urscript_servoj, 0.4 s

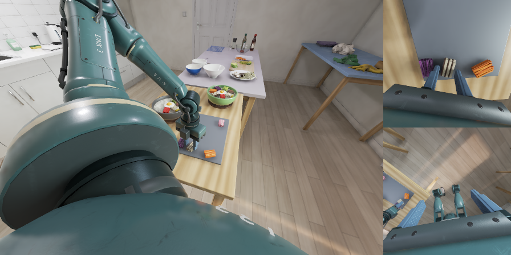R joints 134 23 -103 88 -50 97 -117, 410 -73 350, 0 0 -100, 0 -100 0, 110. L joints -19 124 -13 135 -88 43 63, 285 351 36, 1 0 -100, 29 -96 1, 36. Torso joints 350. Base. Head 53 43. Camera 79 67 463, 44 59 -68, 80 -60 0
servoj([2.3426, 0.3944, -1.7911, 1.5333, -0.8696, 1.7000, -2.0368]) # right
rq_move(0) # right
servoj([-0.3340, 2.1689, -0.2187, 2.3579, -1.5339, 0.7554, 1.1023]) # left
rq_move(170) # left
set_torso([0.350])
set_base([0.000, 0.000, 0.0000])
set_head([0.9321, 0.7508])

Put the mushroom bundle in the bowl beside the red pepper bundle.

servoj([-0.4037, 2.1497, -0.1922, 2.3451, -1.5965, 0.7398, 1.1468]) # left
set_base([0.000, 0.000, -0.0003])
